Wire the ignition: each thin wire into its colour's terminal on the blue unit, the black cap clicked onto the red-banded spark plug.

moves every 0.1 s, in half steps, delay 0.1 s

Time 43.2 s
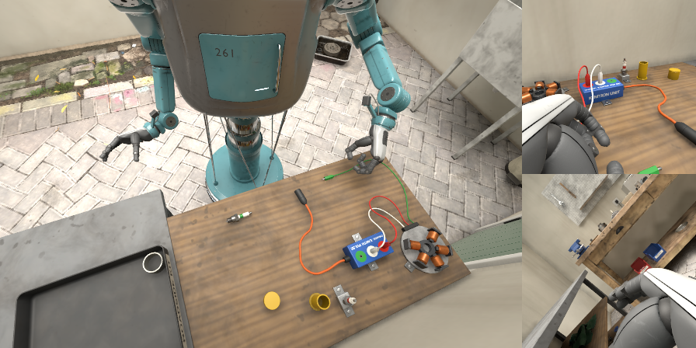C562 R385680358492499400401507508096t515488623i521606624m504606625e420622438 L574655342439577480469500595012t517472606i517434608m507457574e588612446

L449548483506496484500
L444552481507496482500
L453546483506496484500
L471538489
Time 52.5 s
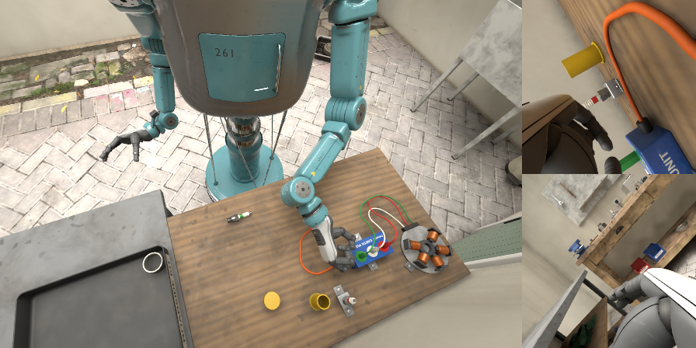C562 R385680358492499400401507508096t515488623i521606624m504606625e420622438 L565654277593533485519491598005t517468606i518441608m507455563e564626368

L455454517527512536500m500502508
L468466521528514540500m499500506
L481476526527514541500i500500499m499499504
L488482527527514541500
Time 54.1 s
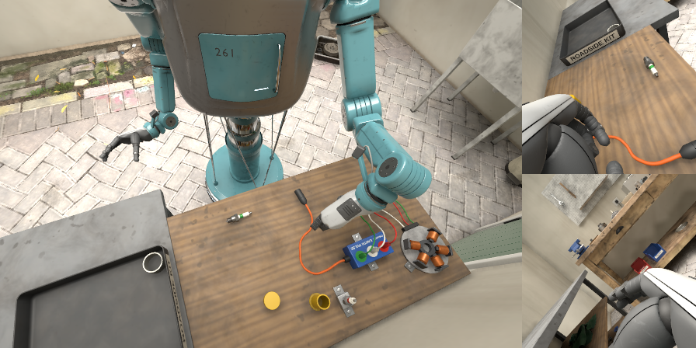C562 R385680358492499400401507508096t515488623i521606624m504606625e420622438 L547645299503597525578483560012t517472606i518434607m506457574e572621364

L491524524528514540500e521486493
L490524522526512539500e515486489
L491520519523510533500e504490489
L494516516518508527500
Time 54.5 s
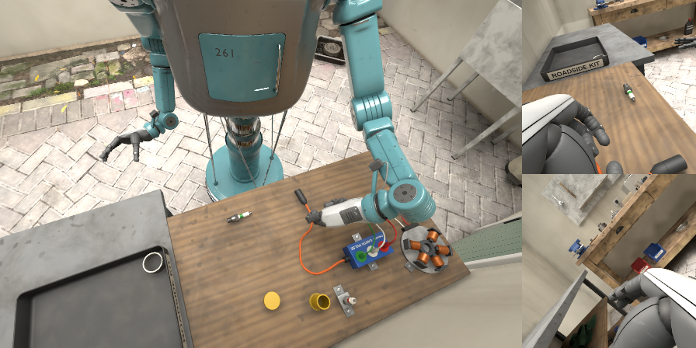C562 R385680358492499400401507508096t515488623i521606624m504606625e420622438 L544650304479587544587495549012t517472606i518434607m506457574e577618362

L495510509509506516500
hold
hold
L490526522502502499500t500503500i499497500
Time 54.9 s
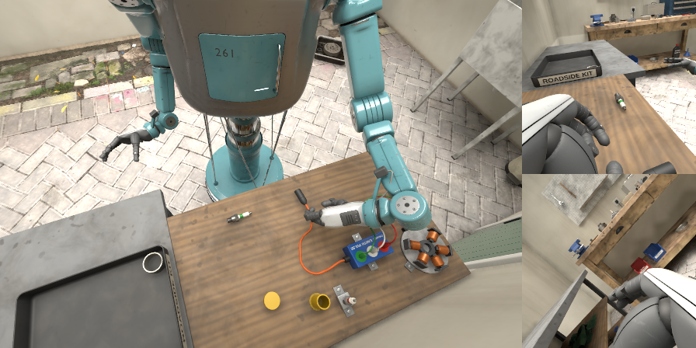C562 R385680358492499400401507508096t515488623i521606624m504606625e420622438 L543651306473582550589501546012t517472606i518434607m506457574e576617361

L479552542t500505500i499495500
L473566553501502497500
L473564549499502498500
L481554537
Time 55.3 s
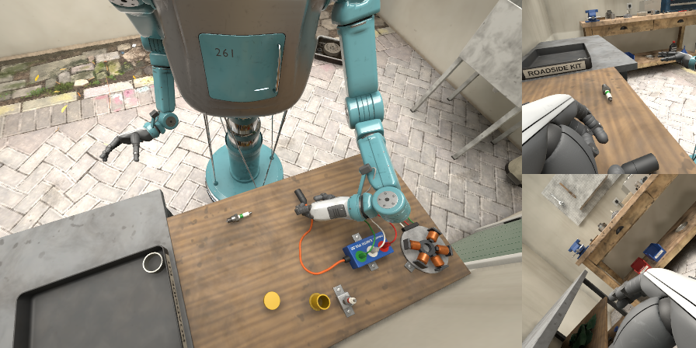C562 R385680358492499400401507508096t515488623i521606624m504606625e420622438 L539662315474582552589500545019t517477606i517429607m506457574e575622367

L488542523500502500500
L494532511
L498526505
L501514502
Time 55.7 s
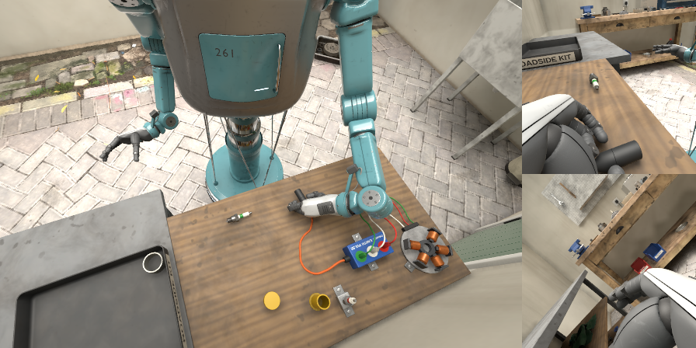C562 R385680358492499400401507508096t515488623i521606624m504606625e420622438 L537670319475582552590500544019t517477606i517429607m506457574e574625372

hold
hold
Li500503500
Li501505500
hold
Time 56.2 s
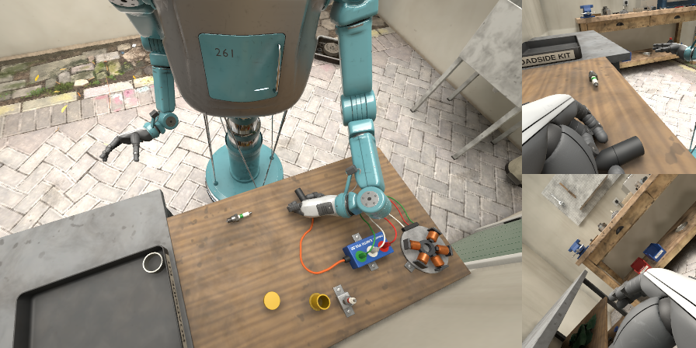C562 R385680358492499400401507508096t515488623i521606624m504606625e420622438 L537671319475582552590500544019t517477606i517430607m506457574e573625372

Li501505500
Li500505500
Li500505500
Li500505500
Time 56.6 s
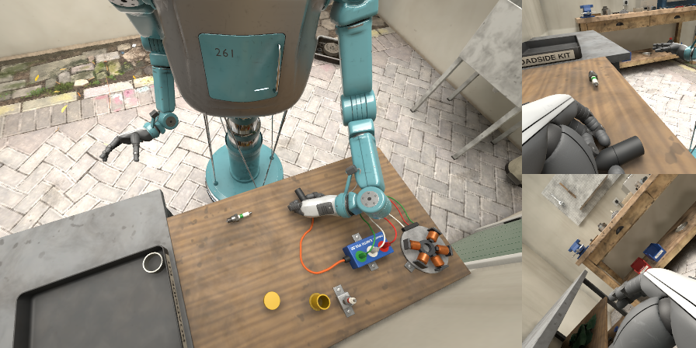C562 R385680358492499400401507508096t515488623i521606624m504606625e420622438 L537671319475582552590500544016t517477606i518436608m506457574e573625372

Li501505500
Li501505500
Li501505500
Li500505500
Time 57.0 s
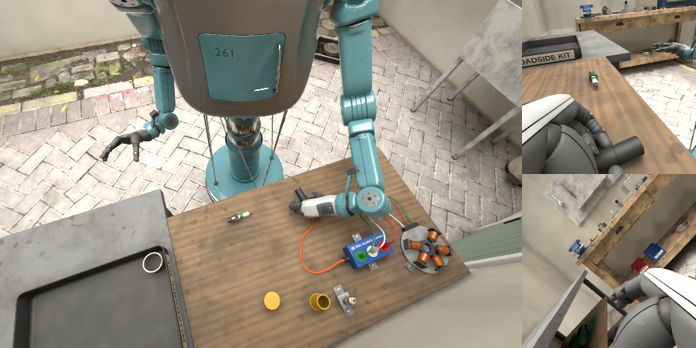C562 R385680358492499400401507508096t515488623i521606624m504606625e420622438 L537671319475582552590500544013t517477606i519442608m506457574e573625372

Li499500500
Lt500490497i501507495m500500498
Lt502481493i504515489m500500497
Lt503475490i505520485m500500497
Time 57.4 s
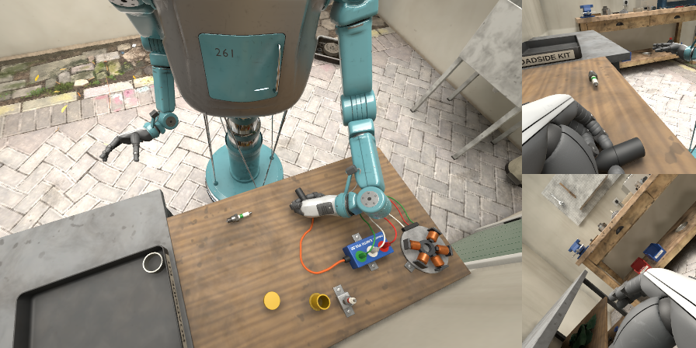C562 R385680358492499400401507508096t515488623i521606624m504606625e420622438 L537671319475582552590500544011t517476606i519444608m506457574e573625372

Lm500500497
Lt501480489i505521483m500500497
Lm500500497
Lt502477486i506526481m500500497
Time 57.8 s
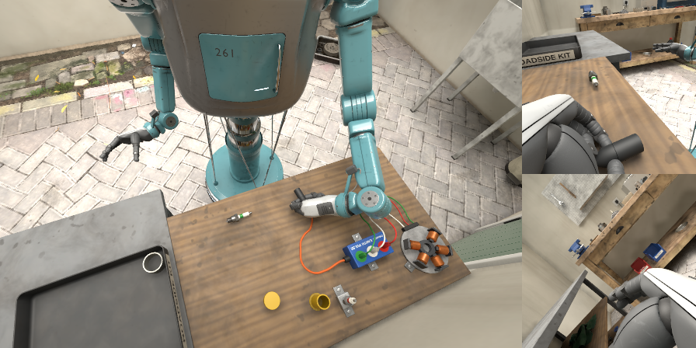C562 R385680358492499400401507508096t515488623i521606624m504606625e420622438 L537671319475582552590500544007t518471607i518442609m506456570e573625372

hold
L498496501m500500497
L498486501
L501476497499500498500m500500497
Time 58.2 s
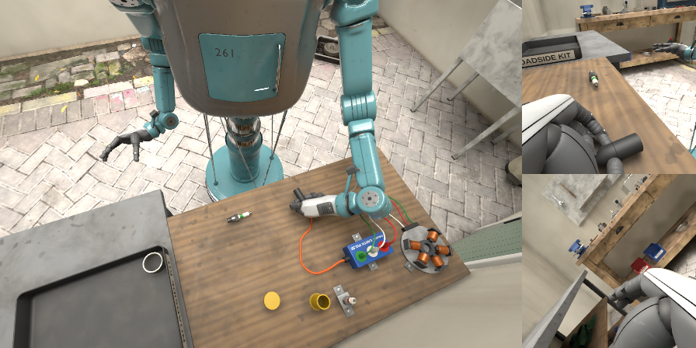C562 R385680358492499400401507508096t515488623i521606624m504606625e420622438 L537671319475582552590500544006t518469607i518441610m506456567e573625372

L502466495497498497500
L506454484490496491500
L509442472480496485500m500499498
L514430457471494478500
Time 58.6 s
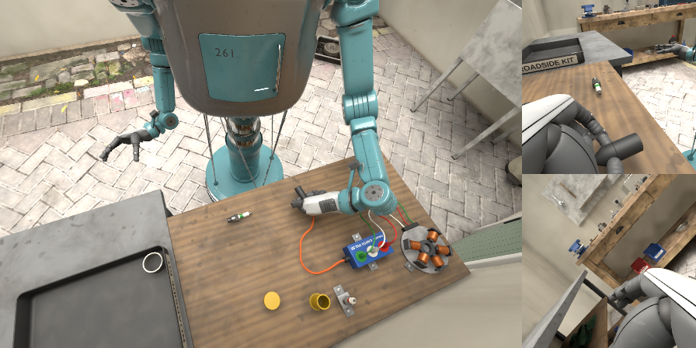C562 R385680358492499400401507508096t515488623i521606624m504606625e420622438 L538664318477584548589498545006t518469607i518441610m506456564e575625373

L516420447463492475500
L518418442459492472500
L521424438459492470500
L521436434459492470500
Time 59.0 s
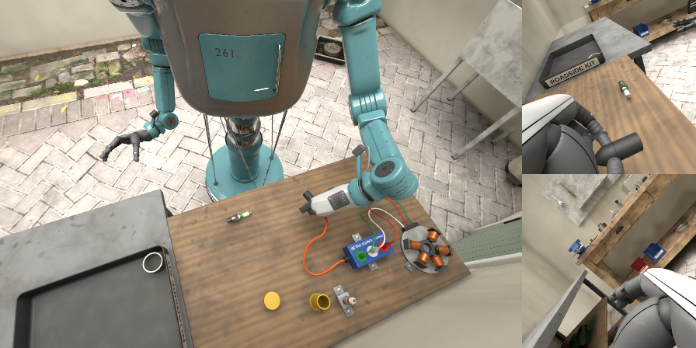C562 R385680358492499400401507508096t515488623i521606624m504606625e420622438 L542649306492597524586494551006t519469607i518441610m506455562e579622371

L523448429459490470500
L525462423459490470500
L526476419459492470500
L526486414459492470500
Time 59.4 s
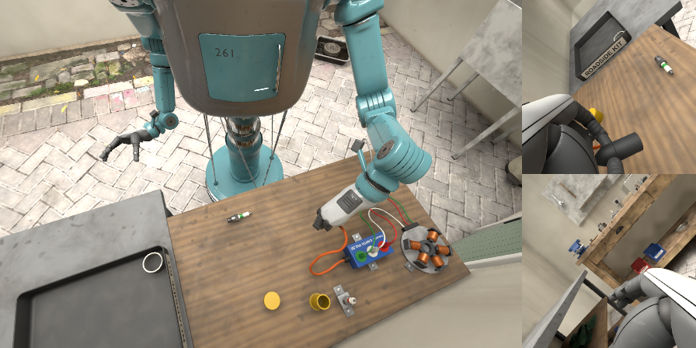C562 R385680358492499400401507508096t515488623i521606624m504606625e420622438 L547637290513599495581492558006t519469607i518441610m506455562e581618365

L529494411459492470500
L530498408459490470500
L530502408458490468500
L527508412458492468500e474506492
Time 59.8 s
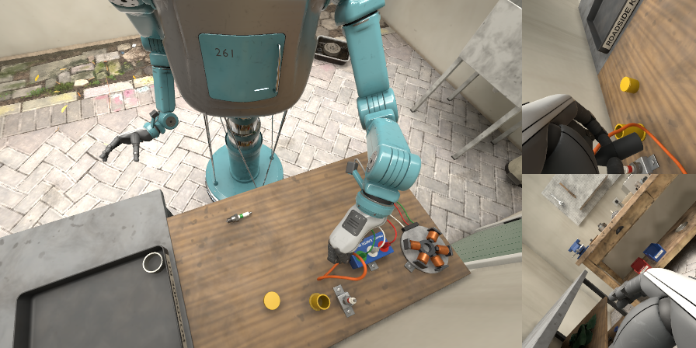C562 R385680358492499400401507508096t515488623i521606624m504606625e420622438 L554635270535588469575493566006t519469607i518441610m506455562e580615361

L526520419458492468500
L523528429460492474500
L517532444466494478500
L510528467478496484500
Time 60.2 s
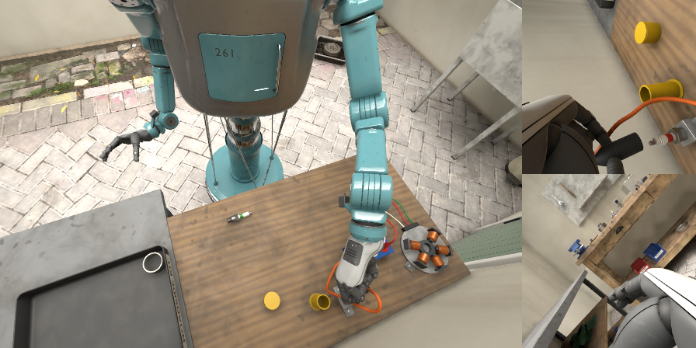C562 R385680358492499400401507508096t515488623i521606624m504606625e420622438 L561637252555566449570498572006t519469607i518441610m506455562e574617359

L503516488t502478485i507529478
hold
hold
L500502500
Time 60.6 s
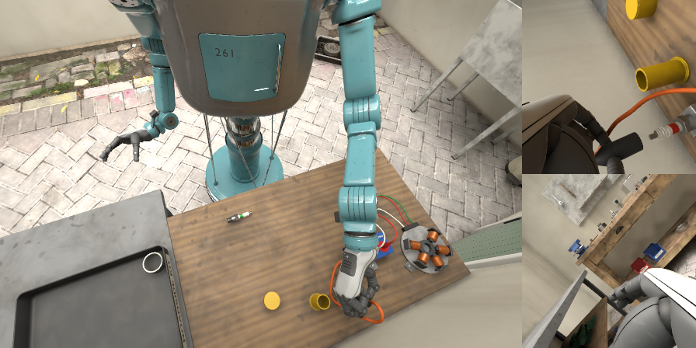C562 R385680358492499400401507508096t515488623i521606624m504606625e420622438 L562640248560556444568500573006t519469607i518441610m506455562e571618359

hold
L498504501500502496500
L498508501500506491500
L499510503502506490500
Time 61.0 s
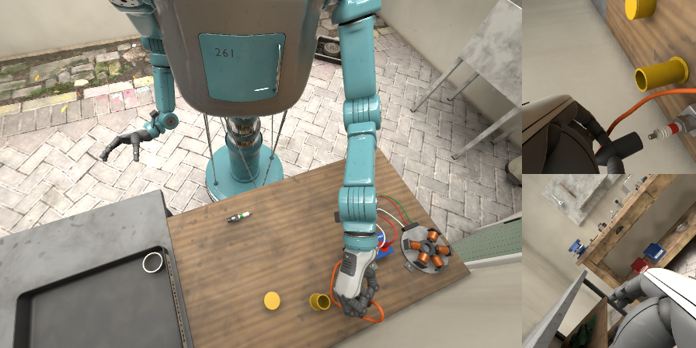C562 R385680358492499400401507508096t515488623i521606624m504606625e420622438 L562640248561556443569499573006t519469607i518441610m506455562e571618360

L501512502503504492500
L500512500
L500512500
L498512501
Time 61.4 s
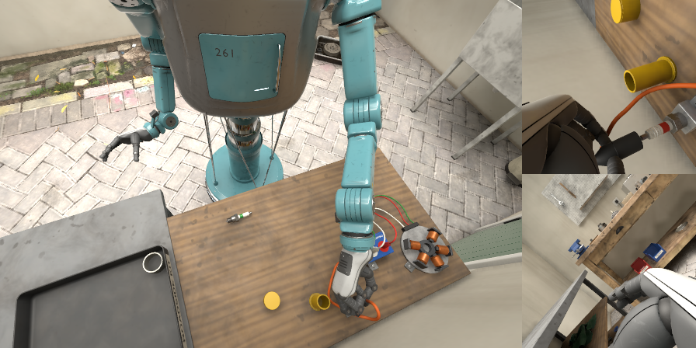C562 R385680358492499400401507508096t515488623i521606624m504606625e420622438 L562643248562553442571494570006t519468607i518441610m506455562e572618360

L498512501
L500512500
L500512500
L500512500
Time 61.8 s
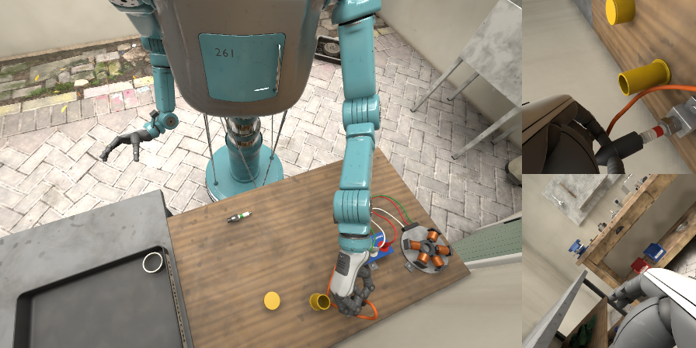C562 R385680358492499400401507508096t515488623i521606624m504606625e420622438 L562645248562553442571494570006t519468607i518440610m506455562e571619360

L500510500
L500510500
L500512500
L500514500
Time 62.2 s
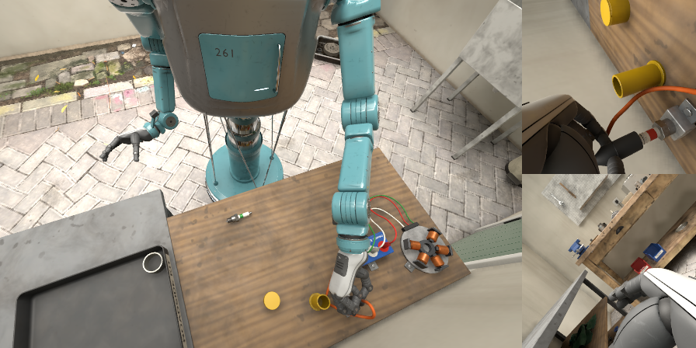C562 R385680358492499400401507508096t515488623i521606624m504606625e420622438 L562647248562553442571495570006t520468607i518440610m506455562e571619360

L500512500
L500512500
L500512500
L501512502
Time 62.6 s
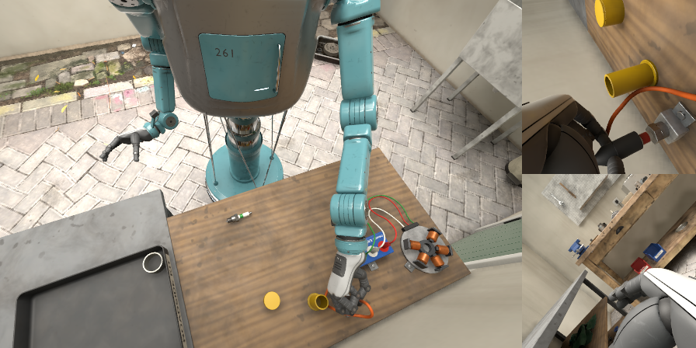C562 R385680358492499400401507508096t515488623i521606624m504606625e420622438 L562650248562553442571495570006t520468607i518440610m506455562e570619360

L501512502
L503516501
L503520503
L504524505502500499500
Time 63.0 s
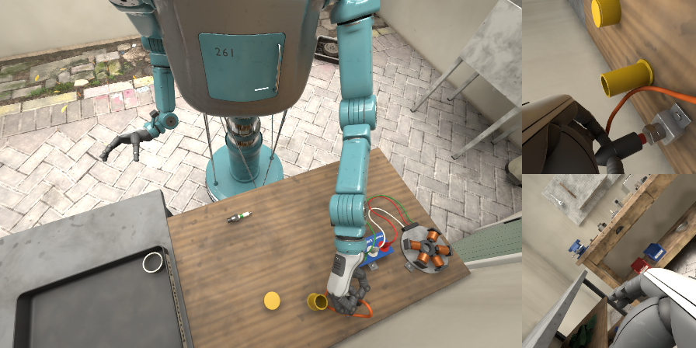C562 R385680358492499400401507508096t515488623i521606624m504606625e420622438 L562651248562553442571495570006t519468607i518440610m506455562e570620361

L504528505
L507532506
L507534506
L507538506
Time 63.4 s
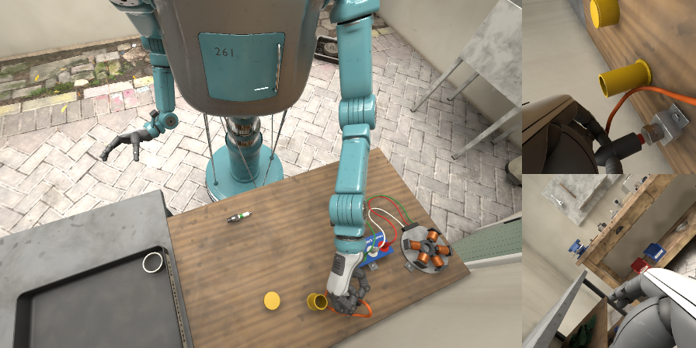C562 R385680358492498400401507508096t515488623i521606624m504606625e420622438 L562651248561552441571496570006t518468606i518440610m506455562e570620361

L508542508
L508544508
L501504497502500499500
L501502497504500498500
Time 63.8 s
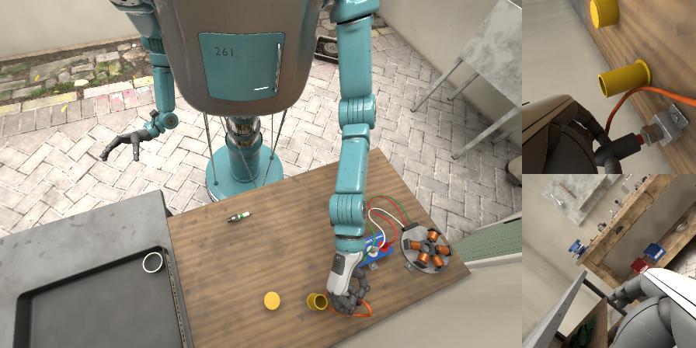C562 R385680358492498400401507508096t515488623i521606624m504606625e420622438 L562651248561552440571497570006t517468606i518440610m506455562e569620361

L501506497
hold
hold
hold
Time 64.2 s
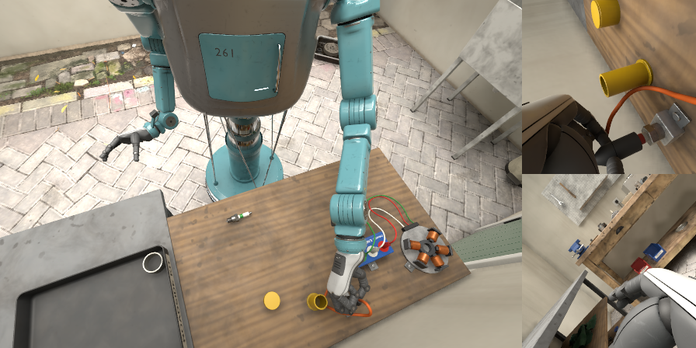C562 R385680358492498400401507508096t515488623i521606624m504606625e420622438 L562651248561552440572496570006t519468607i518440610m506455562e570620361

L501502497500500500500
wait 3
L500500500500500500500
hold
hold
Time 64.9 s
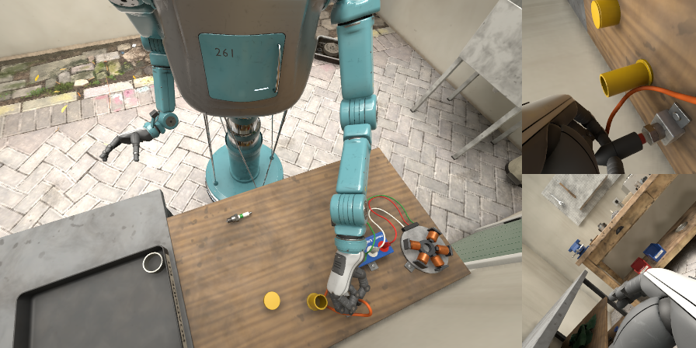C562 R385680358492499400401507508096t515488623i521606624m504606625e420622438 L562651248561552440572496569006t519468607i518440610m506455562e570620361

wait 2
Lt501480488i506526481m500500501
Lt499492494i503512490m500501505
Lt498504500i500494497m500503508
Lt498510500i499488497m500501507
L499500498t497510500i498487498m500500506
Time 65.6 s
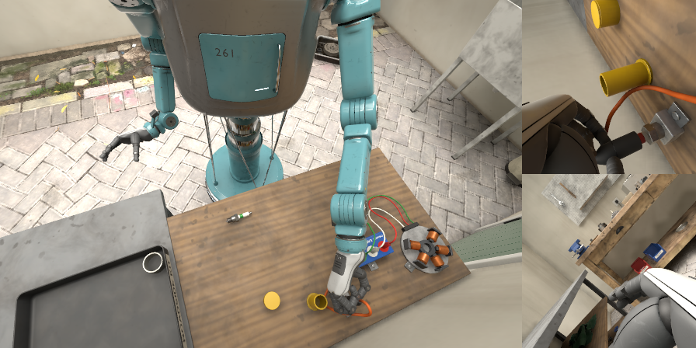C562 R385680358492499400401507508096t515488623i521606624m504606625e420622438 L562651248561552440572496569008t518470606i518437608m506457568e570620361

Lt498509500i498489499m500499505
Lt499503500i499493499m500499505
hold
L496502502502498499500t501499500i500499500
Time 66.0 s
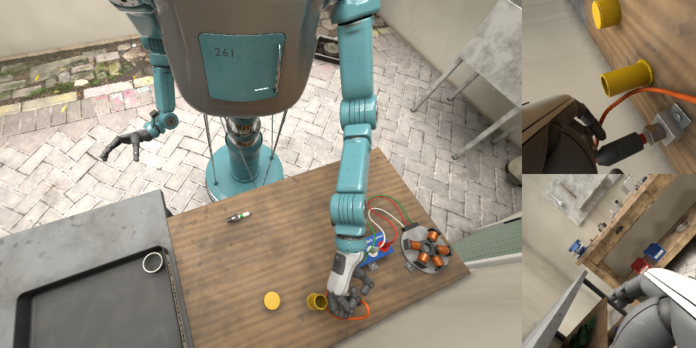C562 R385680358492499400401507508096t515488623i521606624m504606625e420622438 L562651248561552440572496569024t516480606i516424607m506457573e570620361

L491498508504496498500m500499503
L484490518t500499500i500501501
L476478524i500502501m500500499
L471464528503500501500i500503501
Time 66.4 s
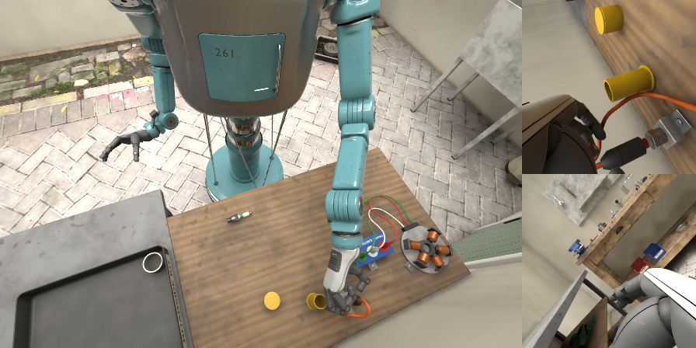C562 R385680358492499400401507508096t515488623i521606624m504606625e420622438 L559649251562553442571495570024t517479606i516424607m506456576e569621362

L464446533
L460434539504500505500i500502500
L458428543507498510500
L458426543511496515500
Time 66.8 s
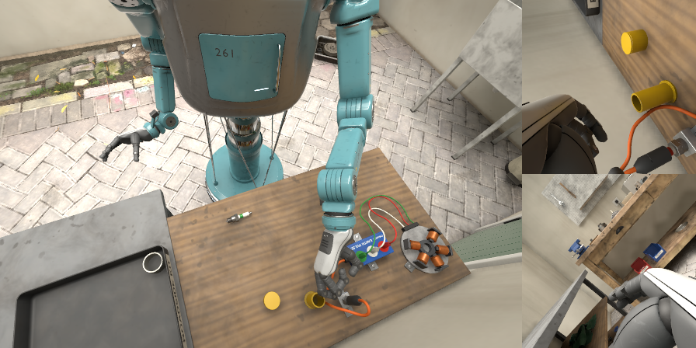C562 R385680358492499400401507508096t515488623i521606624m504606625e420622438 L551637258560556443571495570022t516478606i516427608m506456575e570623365

L457426541515496520500
L460432537515496520500
L468444532512498517500
L478462520507498512500e498488481
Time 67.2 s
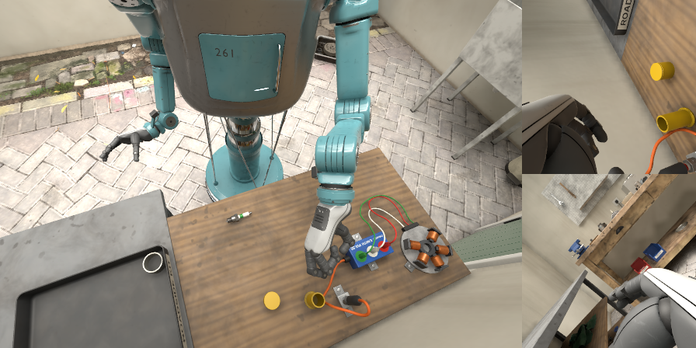C562 R385680358492499400401507508096t515488623i521606624m504606625e420622438 L542623267554568450570497572022t516478606i517427608m506456574e567621362

L491484508
hold
hold
hold
